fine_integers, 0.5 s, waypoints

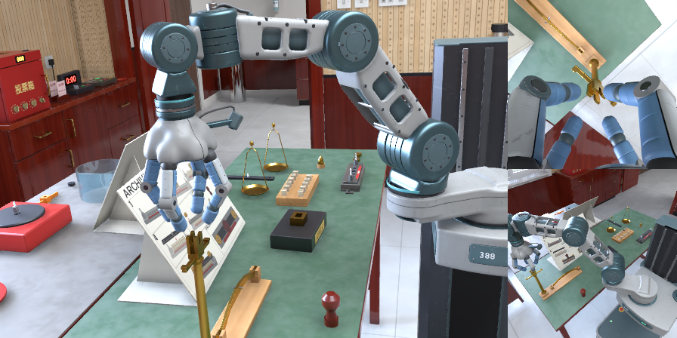R 415 -500 1070, 0 0 -100, 100 -3 0, 46, tips 0 -33 157, 32 0 157, 0 32 157, -32 0 157. Base. Camera 1159 -172 1413, -91 -26 -33, -25 96 -7
41508,-50023,107046,-22573,-21801,-43,4583,0,-3259,15717,3222,0,15716,0,3223,15716,-3225,0,15717,0,0,0

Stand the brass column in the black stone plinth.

41918,-49396,103503,-22356,-22019,-38,3415,0,-2460,15717,2424,0,15716,0,2425,15716,-2425,0,15717,-4,0,3
